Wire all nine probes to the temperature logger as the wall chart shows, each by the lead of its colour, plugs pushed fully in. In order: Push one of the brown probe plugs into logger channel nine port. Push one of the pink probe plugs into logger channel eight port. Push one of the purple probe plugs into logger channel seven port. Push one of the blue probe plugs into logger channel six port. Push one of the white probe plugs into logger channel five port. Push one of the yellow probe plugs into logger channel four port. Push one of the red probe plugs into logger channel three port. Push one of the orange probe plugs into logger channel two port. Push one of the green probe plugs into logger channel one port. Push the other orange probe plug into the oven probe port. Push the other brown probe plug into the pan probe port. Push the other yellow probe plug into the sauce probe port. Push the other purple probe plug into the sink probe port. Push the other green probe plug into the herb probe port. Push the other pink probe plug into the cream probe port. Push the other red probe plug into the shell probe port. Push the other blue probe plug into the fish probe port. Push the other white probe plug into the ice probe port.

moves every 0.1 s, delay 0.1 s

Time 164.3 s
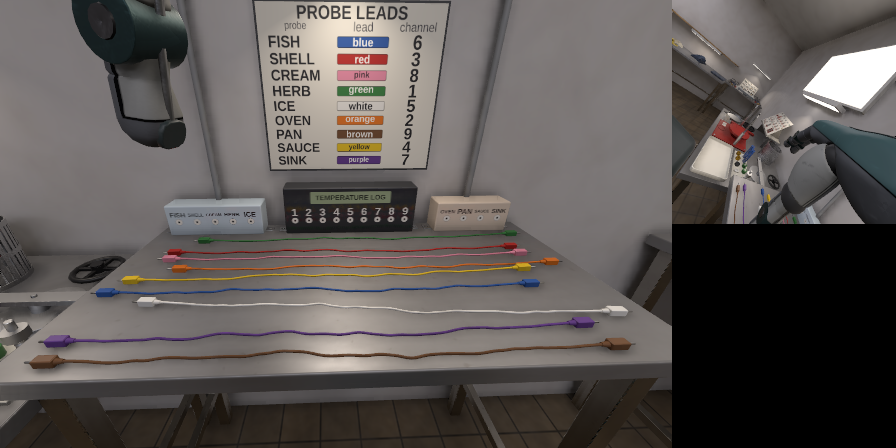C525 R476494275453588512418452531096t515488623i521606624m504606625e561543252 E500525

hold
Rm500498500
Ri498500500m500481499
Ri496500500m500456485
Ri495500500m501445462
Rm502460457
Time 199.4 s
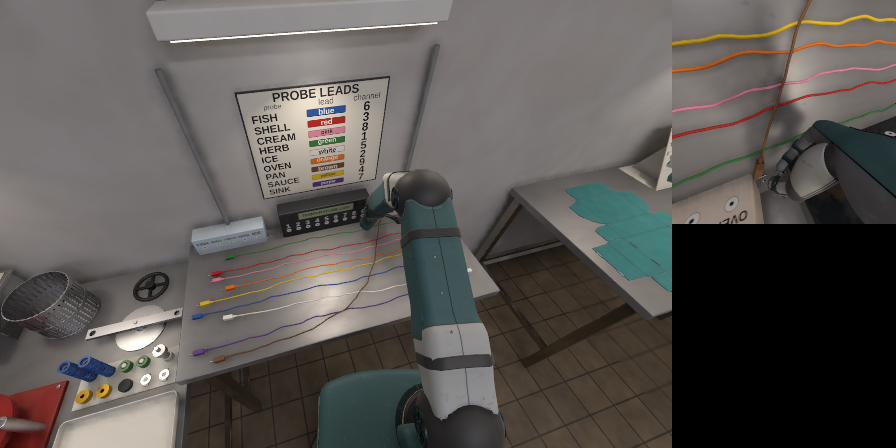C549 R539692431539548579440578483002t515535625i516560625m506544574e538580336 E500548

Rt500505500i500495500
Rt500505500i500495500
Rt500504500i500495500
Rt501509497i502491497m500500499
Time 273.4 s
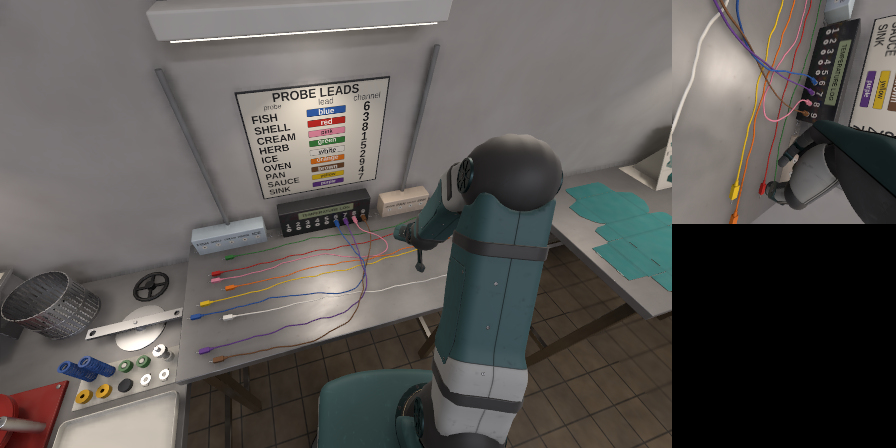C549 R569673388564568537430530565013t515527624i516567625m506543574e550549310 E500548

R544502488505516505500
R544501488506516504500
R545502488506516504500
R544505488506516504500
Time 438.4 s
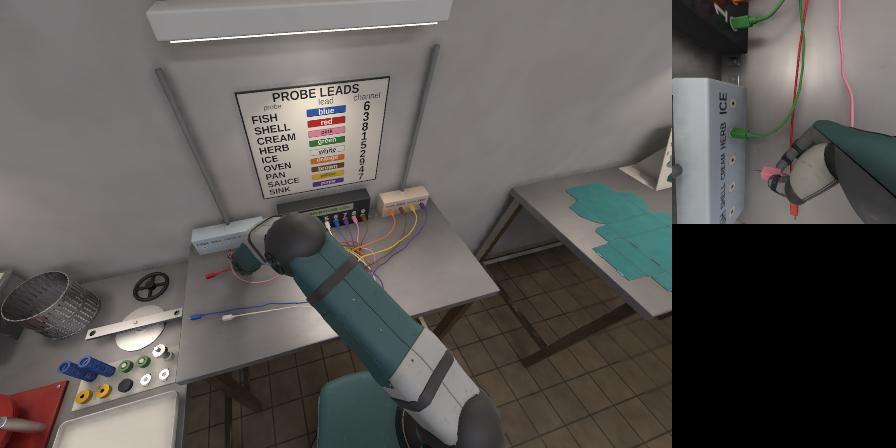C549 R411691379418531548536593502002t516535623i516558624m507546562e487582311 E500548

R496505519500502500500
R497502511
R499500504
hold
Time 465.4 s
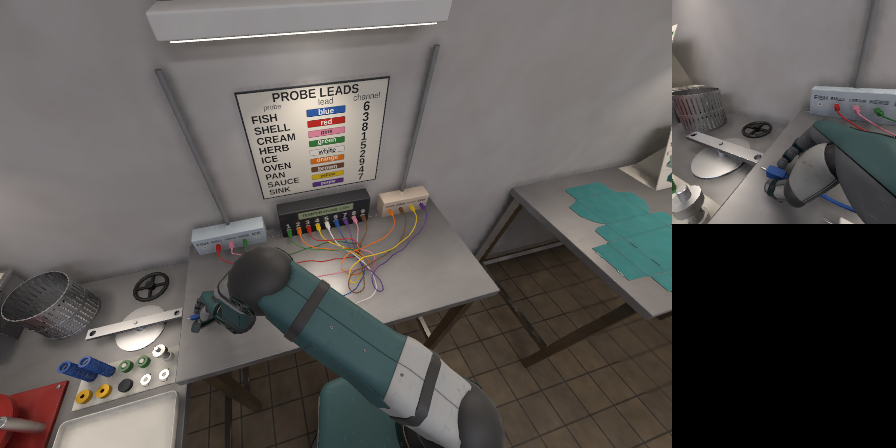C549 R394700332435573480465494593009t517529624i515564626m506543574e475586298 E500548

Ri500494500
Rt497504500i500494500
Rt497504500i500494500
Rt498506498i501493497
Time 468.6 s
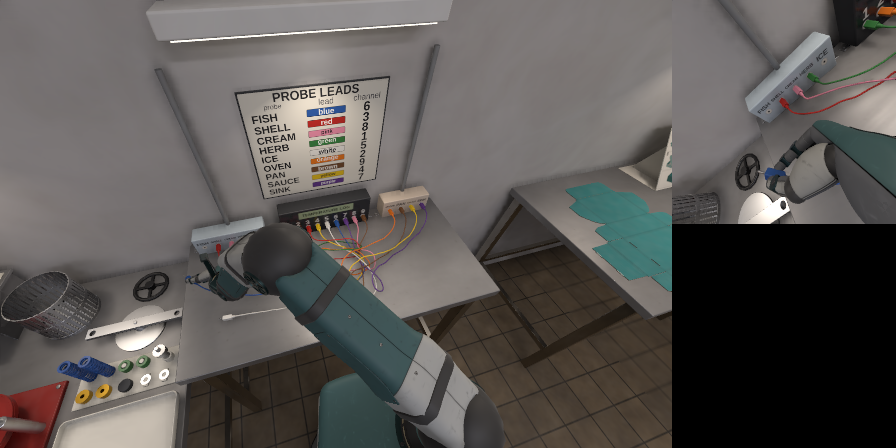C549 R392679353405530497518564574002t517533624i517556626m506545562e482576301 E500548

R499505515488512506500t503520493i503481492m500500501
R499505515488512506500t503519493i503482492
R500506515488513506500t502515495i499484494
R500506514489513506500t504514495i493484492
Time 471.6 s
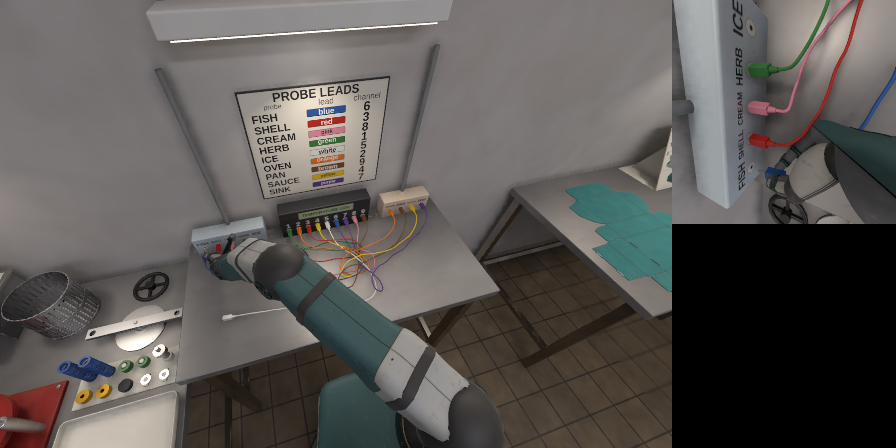C549 R387693381412513545521597513001t518534624i517557626m506545563e478601311 E500548

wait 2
R500499501499501500500
R499499502498502501500
R498499502497503501500
R498500502497503500500
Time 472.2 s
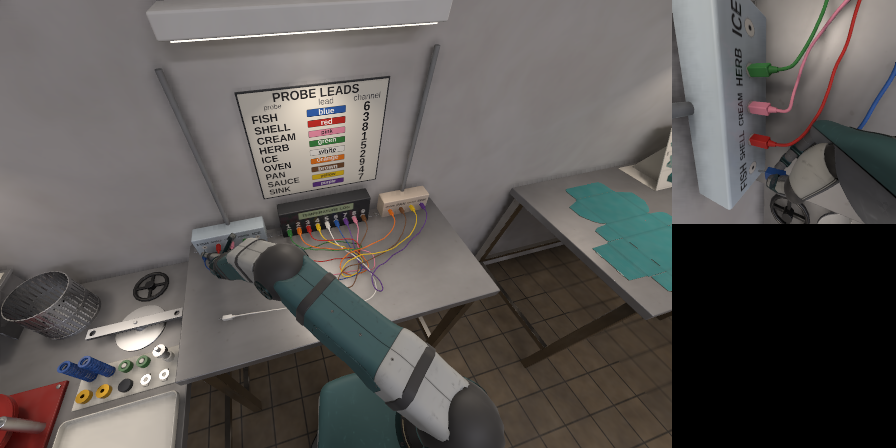C549 R387693382412514546521597511001t518534624i517557626m506545563e478601311 E500548

R499500502497502500500
R499500502498502500500
R499499503t501513496
R499499505t499514495i502483493
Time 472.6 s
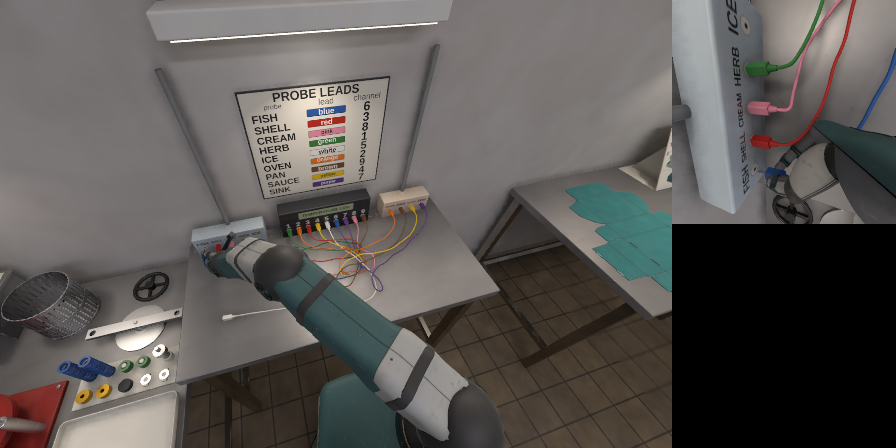C549 R386693383414515548521598506001t518534624i517557626m506545563e478602311 E500548

R499500505
R499500505
R499499506
R499499505500500499500
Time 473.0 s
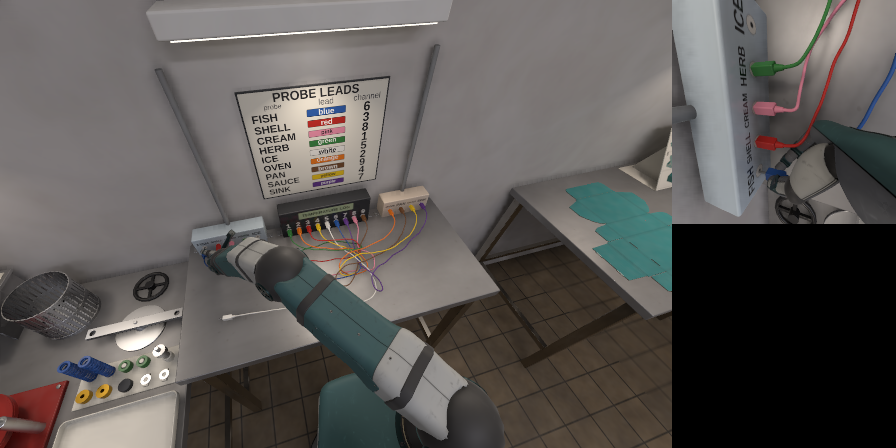C549 R386693385414515549521597507001t517534624i516556626m506545563e478603311 E500548

Rt501518494i504480492
R499499502t501521492i504477490
R499499502t502524491i505474488
Rt502527489i506471486
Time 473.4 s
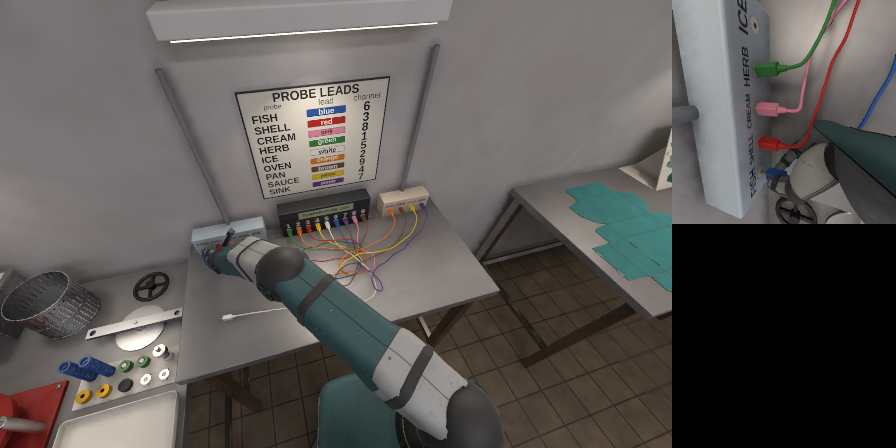C549 R386693386414516549522597506001t516535624i517556626m506545563e478604312 E500548

Rt503529487i506468483
Rt503531486i507466482
R498498504
R497497505t503531485
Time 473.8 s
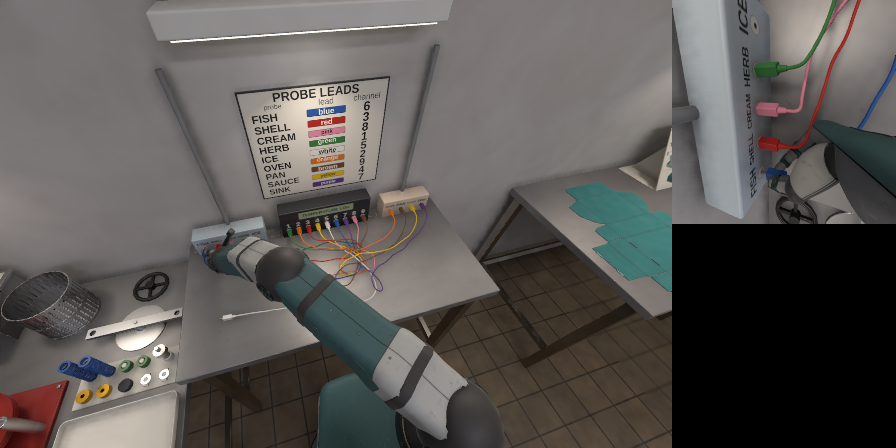C549 R386693386414516549522597506000t516535624i516556626m506545563e478604312 E500548

R497496506
R497496507
R497495508501500500500
R496495509t503531486i507464481
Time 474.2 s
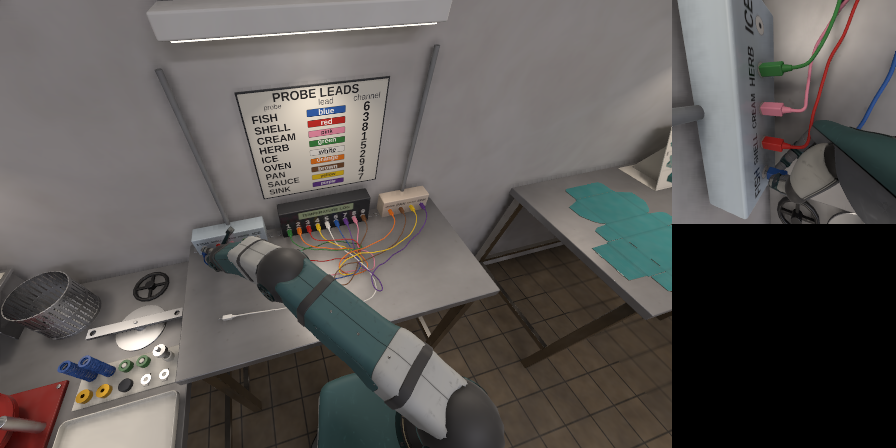C549 R385693387414517549523597506000t516536623i516557626m506545563e478605312 E500548

R495495509501500500500
R496496509
hold
hold
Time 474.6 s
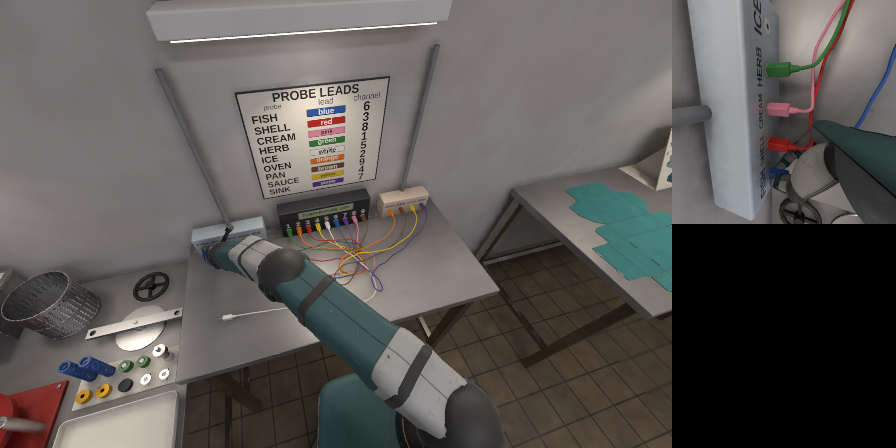C549 R385693389415518549524597506000t514537623i516558627m506545563e478607313 E500548

hold
R498498502t505527488i507465483
R500499500t503514495i503480492m500499505
Rt501498500i500499498m500499509
R500499501t501492501i500506499m500499506
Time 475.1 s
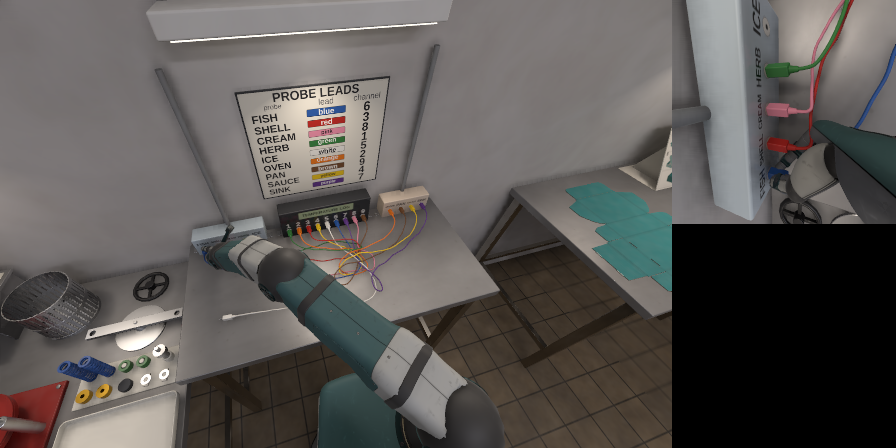C549 R385693388414517549523597506000t514537624i516558627m506544564e478606312 E500548

Rt501492501i500507499
Rt501493501i500506499m500500502
Rt500498500i499503499
R501499499t500498500i499502500m500500502
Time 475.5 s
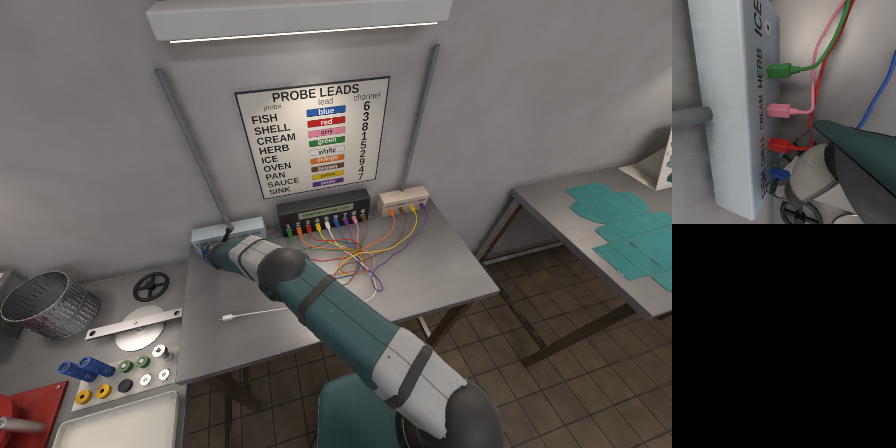C549 R385692389414517549523597507010t515529625i516565625m506543571e478606313 E500548

R508496494501499499500m500500502
R515492488503497498500m500500502
R514486486506493497500
R508482487508490495500
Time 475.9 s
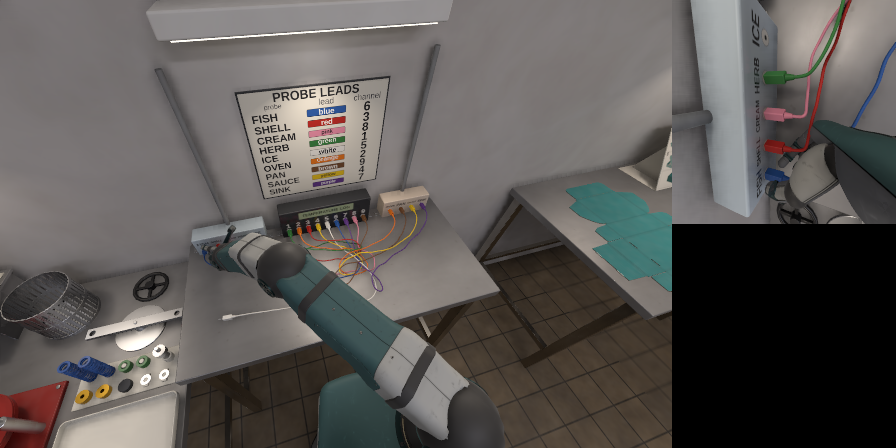C549 R388691386414517547524597509013t515527624i515567625m506543574e480600312 E500548

R505481488510488494500
R505479488511487493500i501499500
R506478487511487493500i501498500
R508481486511487493500
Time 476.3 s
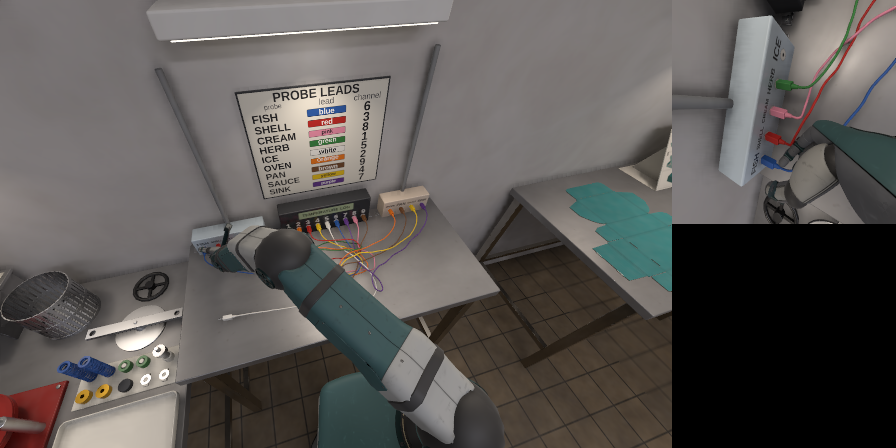C549 R391683380408518534529592528014t515527624i515568625m506543574e482589310 E500548

R509486486511488493500
R510489486511488493500
R513493485512488493500
R515496484512488493500
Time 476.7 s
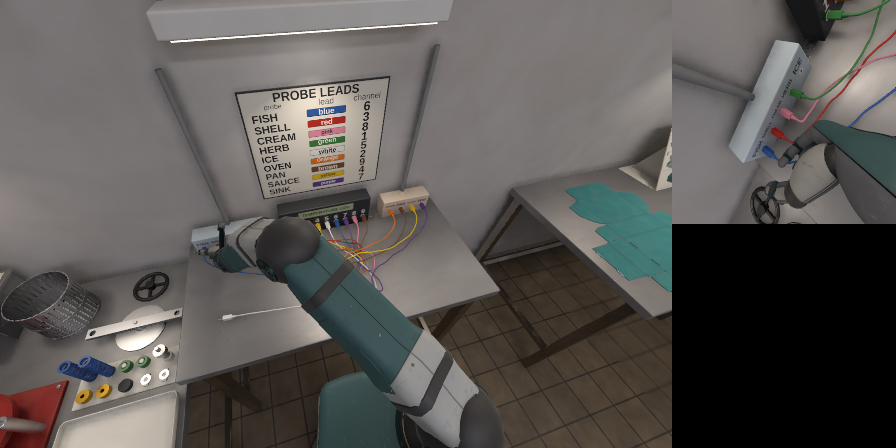C549 R395676373405524520531582549013t515527624i516567626m506543574e485579307 E500548

R517499483512488493500
R518501482512488493500
R518501482512488493500
R518502482512488493500
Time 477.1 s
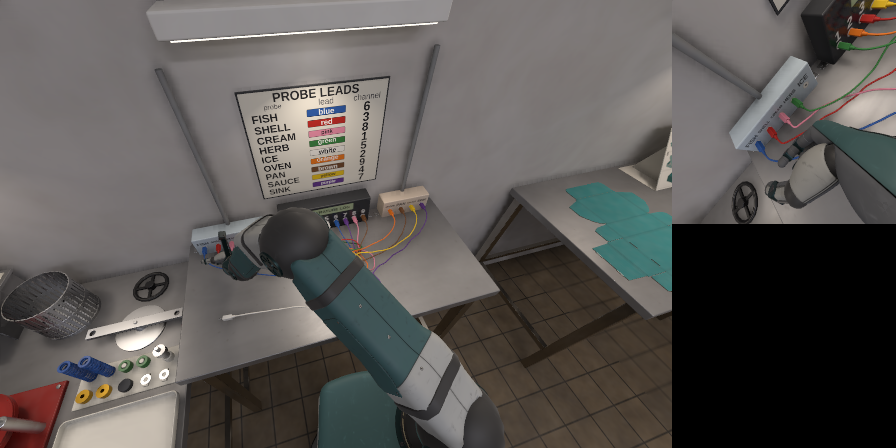C549 R403676366405531507528567569013t515527624i516567626m506543574e488573305 E500548

R518503482512489493500
R517502482512489493500
R517502482512489492500
R517502482512489492500
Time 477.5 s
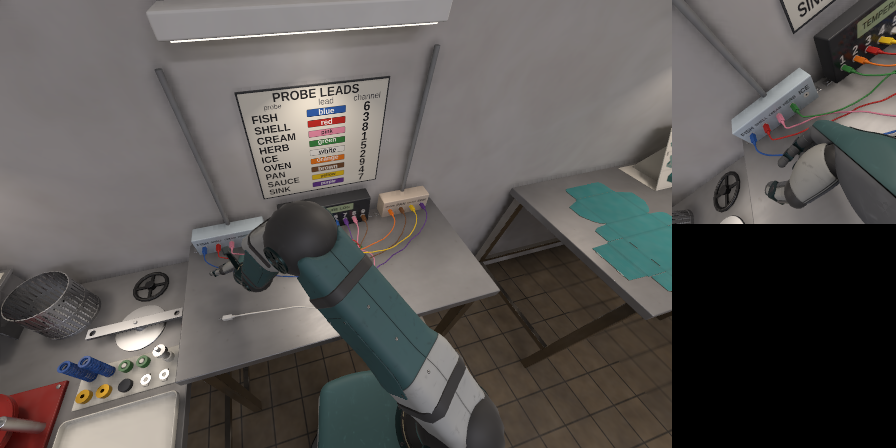C549 R411677358409541498520550584013t515527624i516567626m506543574e490568304 E500548

R517503481512489492500
R517503481512489492500
R516504482512489492500
R516506483512489493500
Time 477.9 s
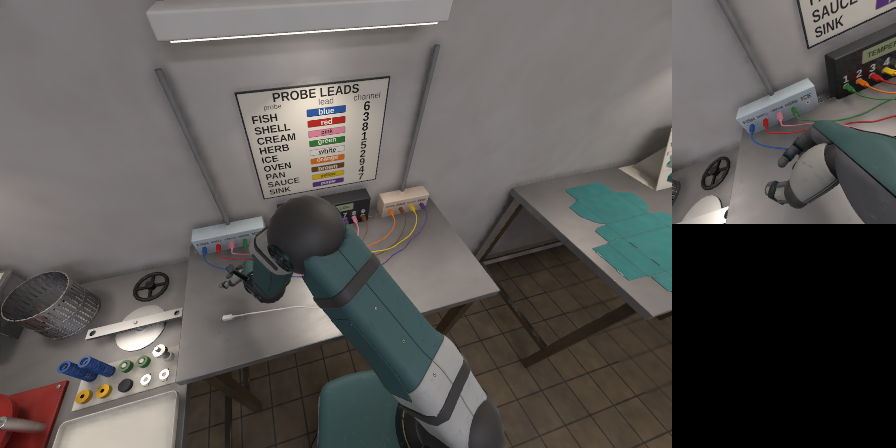C549 R419678350416553491510532594013t515527624i516567626m506543574e493565302 E500548

R515508483512489493500
R514510483512489492500
R513511484512489493500
R512511486511490494500
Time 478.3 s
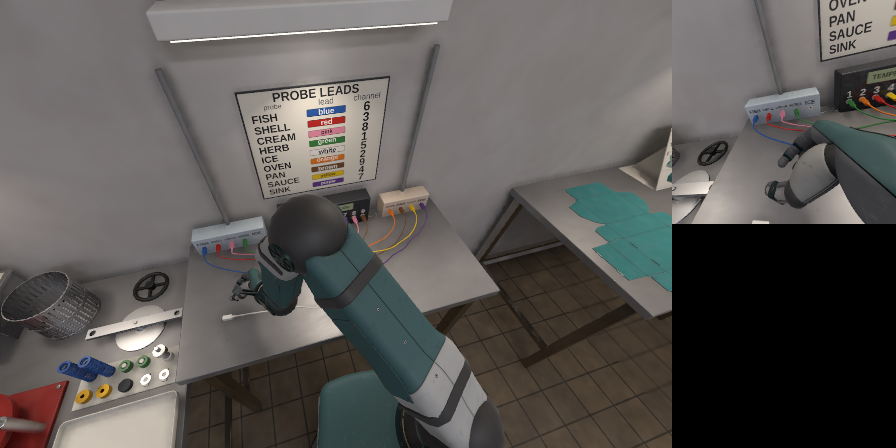C549 R427682342424564488496513599013t515527624i516567626m506543574e493564302 E500548

R510511488508492495500
R510511489506494496500
R509509490504496497500
R507507492
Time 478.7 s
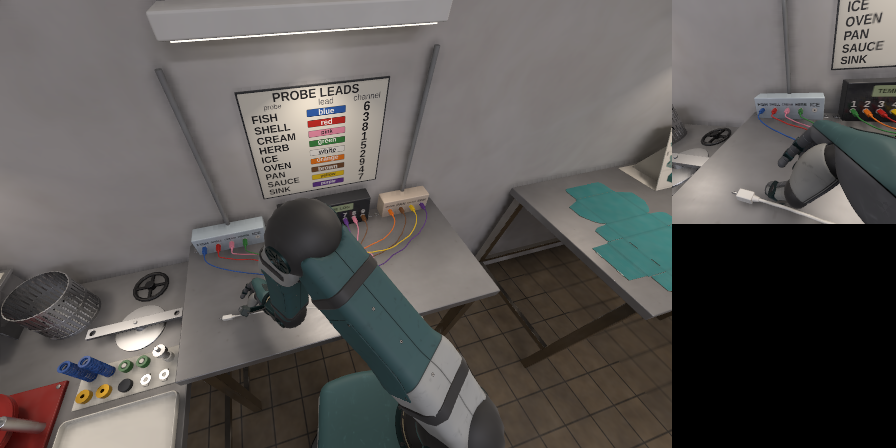C549 R432688337431572489484500599013t515527624i516567626m506543574e491566302 E500548

R504504495
hold
R500500500
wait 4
R500500500
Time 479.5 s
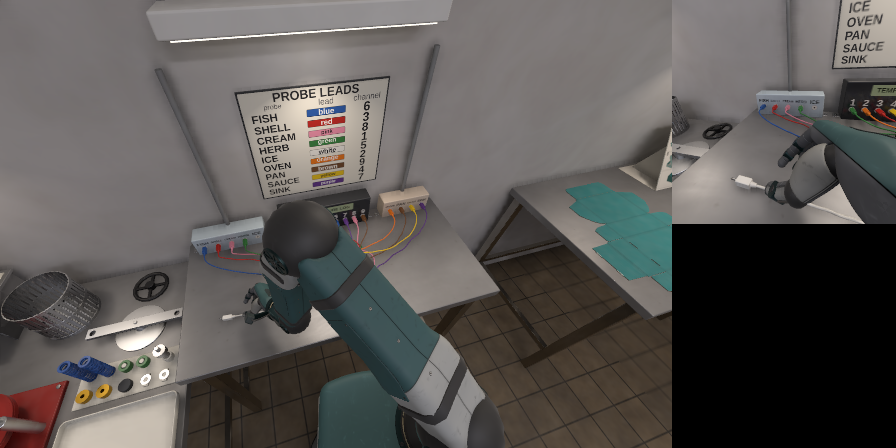C549 R434690335432573489483499598013t515527624i516567626m506543574e490567303 E500548

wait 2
R492506499500499501500
R484511497500498501500
R479514496500497500500
R478515496500497500500
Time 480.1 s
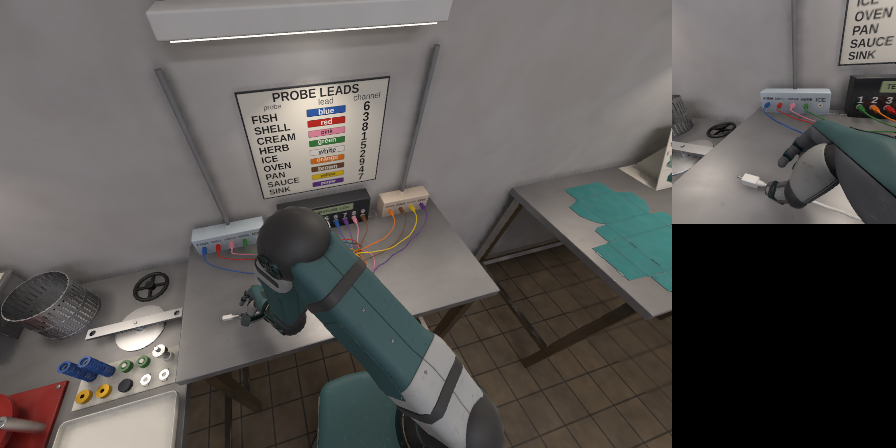C549 R430693334432572487481499598013t515527624i516567626m506543574e488570303 E500548

R481514496500497501500
R484513496
R487511497500498500500
R490508498
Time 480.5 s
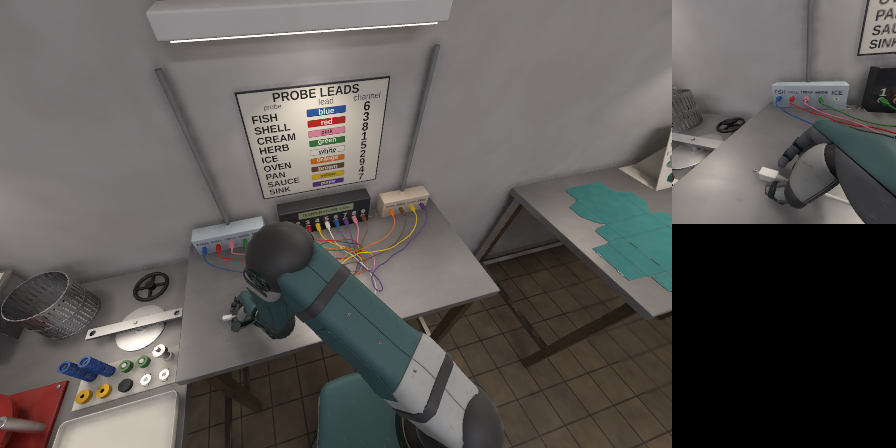C549 R421699332432572485477499597013t515527624i516567626m506543574e483577302 E500548

R495504499
R499503500500500500500
R500503500t498499500i499500500
Rt498504500i500495500
hold
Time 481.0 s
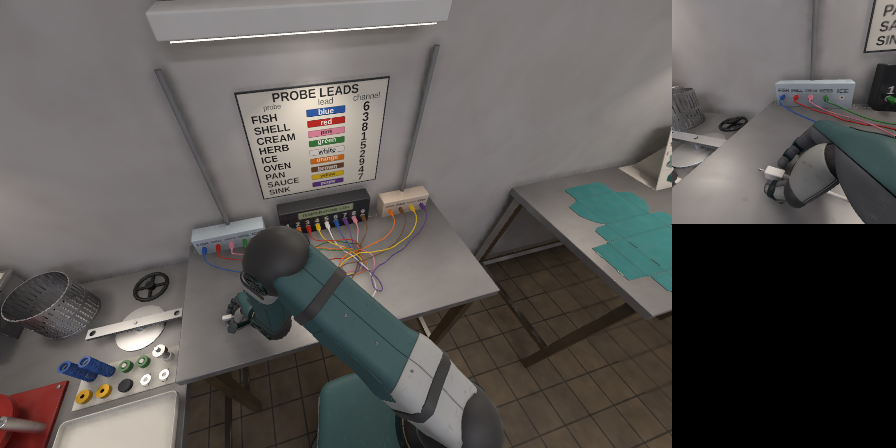C549 R419700332432571484476499597012t517527624i516567625m506543574e481579302 E500548

Rt498505500i500494500
Rt498505500i500494500
Rt498505500i500494500
Rt498505500i500493500
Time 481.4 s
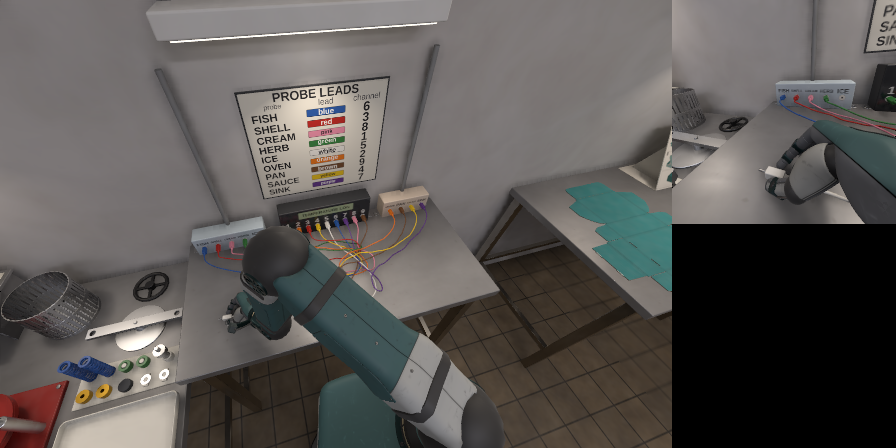C549 R419700332432571484476498597006t517531625i516562626m506543574e481580302 E500548

Rt498506499i500492499
Rt499507498i501491497
Rt501519493i504480491m500500497
Rt502530486i506470484
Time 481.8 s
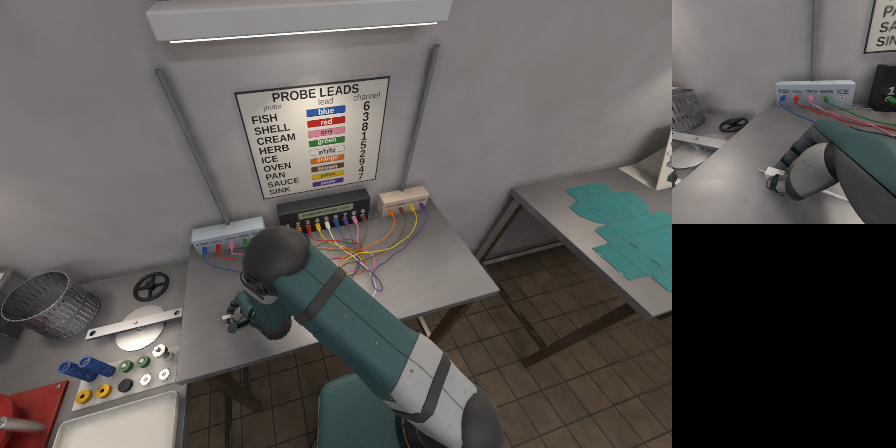C549 R419700332432571484476498597002t517534625i516558627m506543574e481580302 E500548

Rt502533484i506467482m500500497
Rm500500497
Rm500500497
Rm500500497
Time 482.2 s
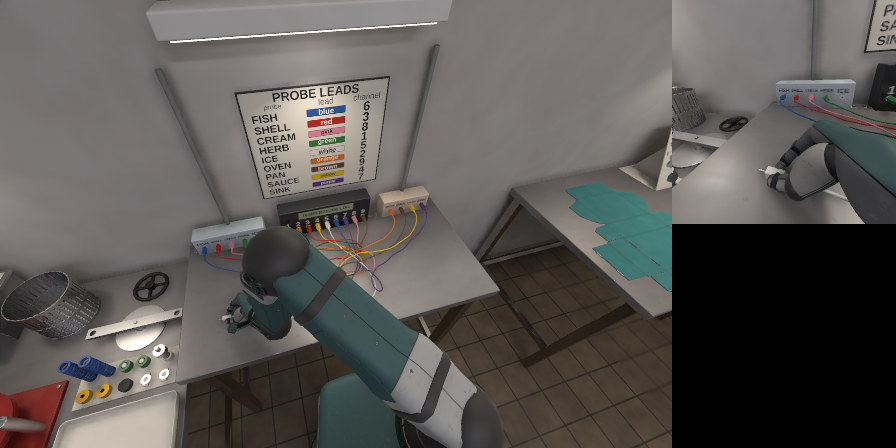C549 R419700332432571484476499597000t517536624i516557626m506544570e481580302 E500548

hold
R501497500m500500497
R501486501
R502477503497503501500t502529486i506470484m500500497
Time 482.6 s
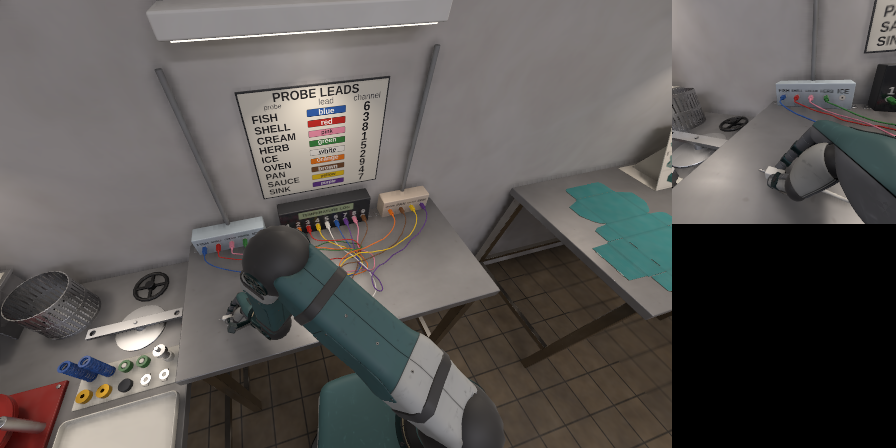C549 R419699332432572484476499597000t517536624i516557626m506544567e481579302 E500548

R504474507493506503500t501522491i505476490m500500497
R504475510490509504500t500515495i503484494
R504477513488511504500m500501498
R506479514488512505500
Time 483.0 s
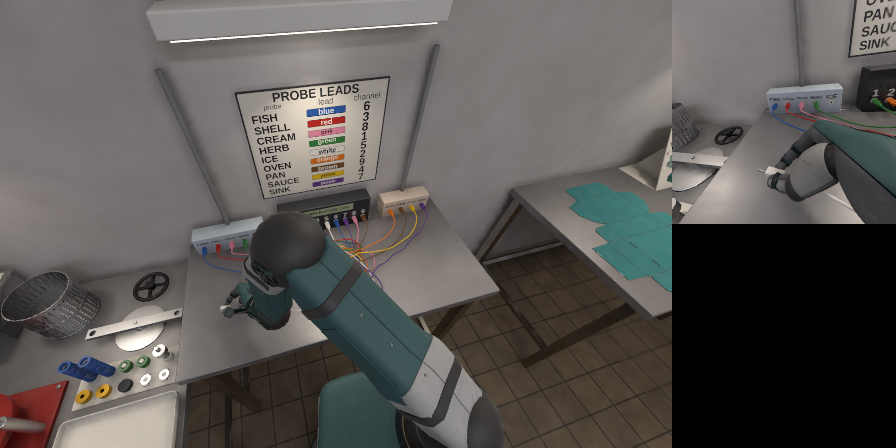C549 R420688335427567484486509599000t517535624i516558626m507544564e486570300 E500548

R506481513488512505500
R506483514488512505500
R506485516488513505500
R506488517488513505500
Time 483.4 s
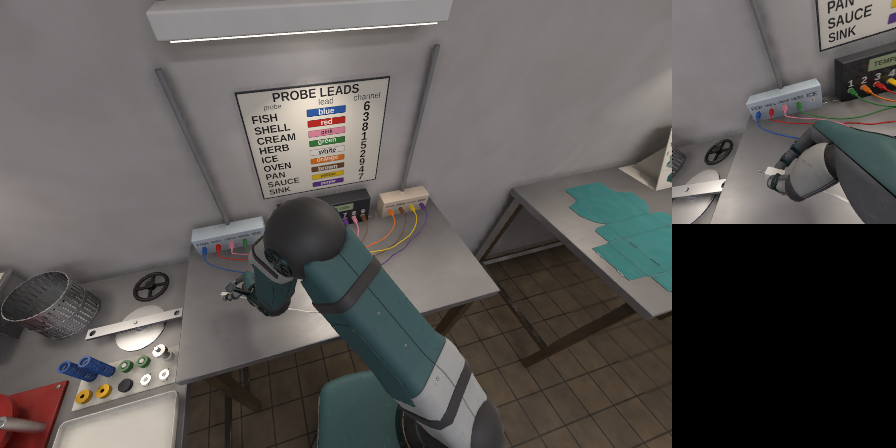C549 R423679341420558487503527596001t516535624i517557626m507545563e492563299 E500548

R506491518489513505500
R507494519489513505500
R508496519489513505500
R508498520490514505500
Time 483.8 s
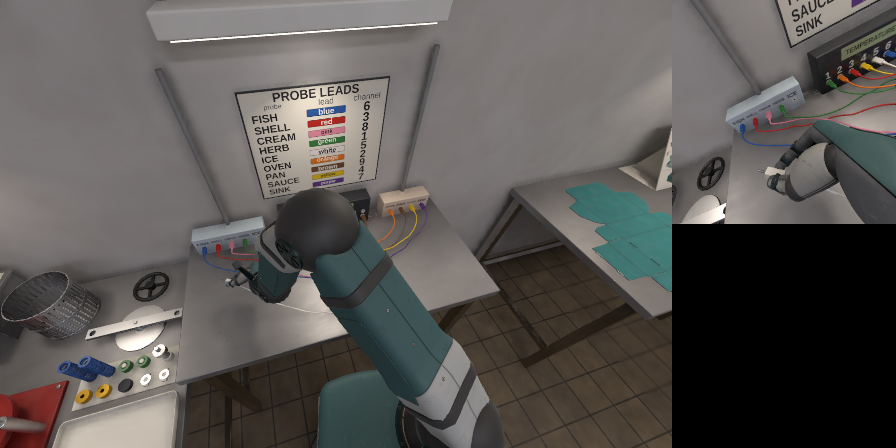C549 R425676349413550494519545587001t516535624i517557626m507545563e496560300 E500548

R508500521490514505500
R508502521490514505500t502517494i503482493
R508503522490514505500t501516494i502483493
R508504522490514505500t502519493i502480492
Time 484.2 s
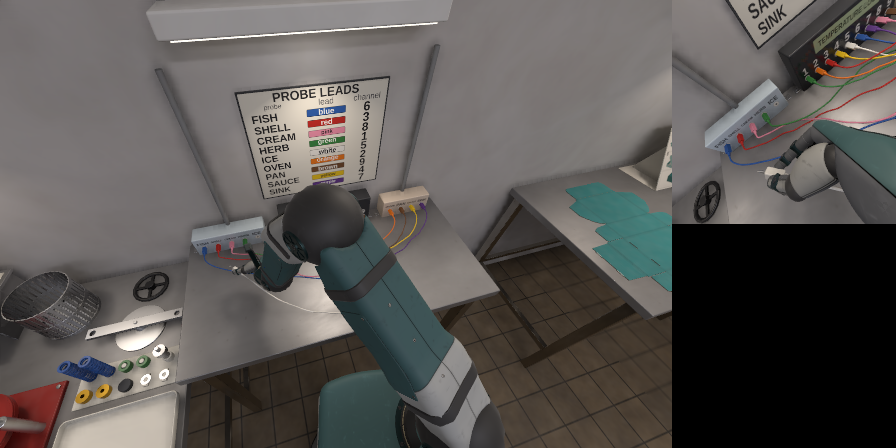C549 R428676359410542505532560574001t516535624i518557626m507545563e498561303 E500548

R508505522490515506500t503522491i503477489
R508506522490515506500t503525489i505474488
R507507521491514505500t504528487i506471486
R508508521491514505500t503531486i506469484
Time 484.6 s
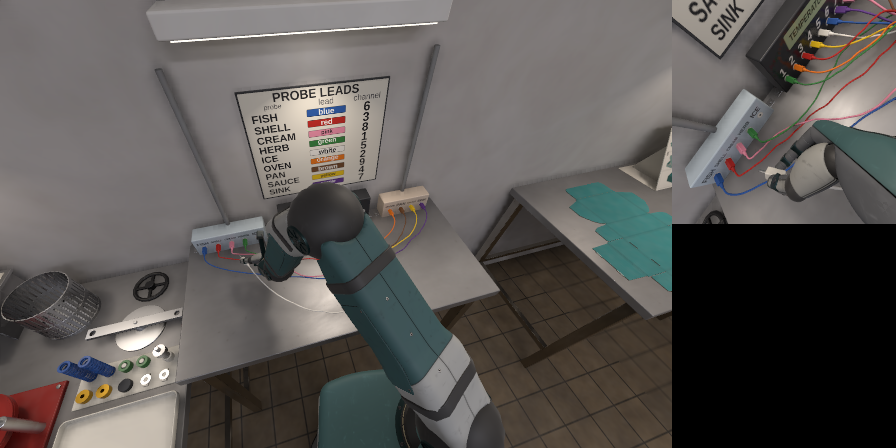C549 R430678369409536520541573555000t517536624i516557626m507545563e498564307 E500548

R507509520491514506500t503529487i506470485
R506512518490515506500t503530486i506469484
R506515517490515506500t504532484i507467482
R505519517491514505500t503529487i506470485
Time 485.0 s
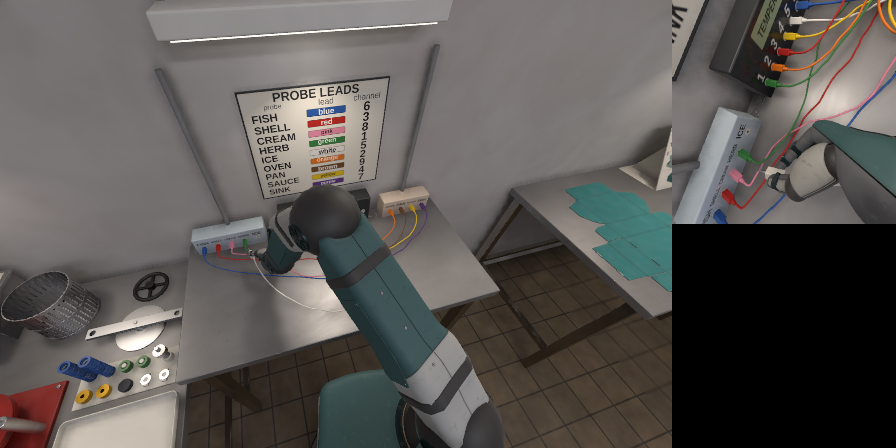C549 R433682377412533534544583534000t517536624i516557626m507545563e498568311 E500548

R503520519492513505500t503527488i506471486
R500518522493511504500t502520492i504478490m500501499
R497514525496508503500t501515495i503483494
R496509524498505501500t501516494i503482493
